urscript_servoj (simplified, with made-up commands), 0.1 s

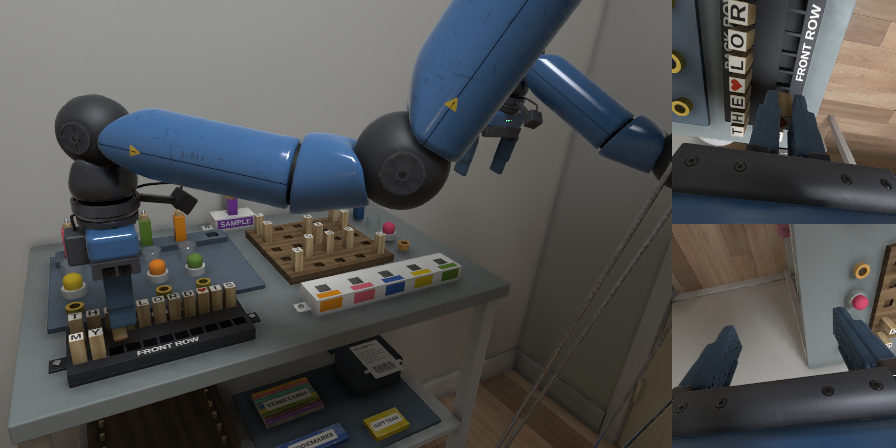R joints -19 5 117 0 -111 19, 455 -85 1028, 17 6 -98, -1 100 6, 94. L joints 55 20 77 0 -97 34, 356 609 926, 0 0 -100, -100 2 0, 14. Torso joints 808. Base. Camera -182 630 1255, 79 -47 -38, -49 -87 6
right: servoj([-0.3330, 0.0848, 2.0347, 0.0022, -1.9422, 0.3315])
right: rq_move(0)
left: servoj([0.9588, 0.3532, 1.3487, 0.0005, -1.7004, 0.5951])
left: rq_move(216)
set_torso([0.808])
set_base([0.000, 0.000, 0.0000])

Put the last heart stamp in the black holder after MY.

left: servoj([0.9579, 0.3574, 1.3121, 0.0004, -1.6695, 0.6055])
left: rq_move(255)
set_base([0.000, 0.000, -0.0001])
